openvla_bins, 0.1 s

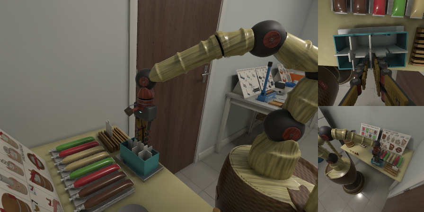R -65 157 774, -6 93 36, -72 -29 63, 14. Base. Camera 540, 7 -93 -37

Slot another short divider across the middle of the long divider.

128 117 124 128 127 127 27 128 128 128
